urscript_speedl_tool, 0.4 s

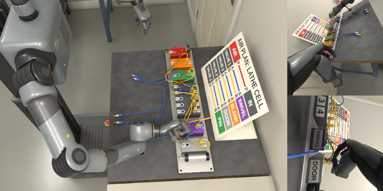R 147 1051 450, 78 41 -47, 61 -36 70, 1, tips 16 32 108, 25 54 110, 6 45 63, -14 43 56. L -53 1015 1089, 0 100 1, -59 -1 80, 39, tips 17 -8 116, 27 -85 117, 6 -44 75, -13 -40 66. Base. Camera 1137, -4 84 54, 100 5 0

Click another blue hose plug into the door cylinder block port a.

speedl(in_tool([-0.026, -0.028, 0.020, 0.00, 0.00, 0.00]), a=5) # right
rq_move(254) # right
set_thumb([0.000, 0.000, 0.000]) # right
set_index([0.000, 0.000, 0.000]) # right
set_middle([0.000, 0.000, 0.000]) # right
set_ring([0.000, 0.000, 0.000]) # right
speedl(in_tool([0.000, 0.000, 0.000, 0.00, 0.00, 0.00]), a=5) # left
rq_move(149) # left
set_thumb([0.000, 0.000, 0.000]) # left
set_index([0.000, 0.000, 0.000]) # left
set_middle([0.000, 0.000, 0.000]) # left
set_ring([0.000, 0.000, 0.000]) # left
set_base([0.000, 0.000, 0.000])
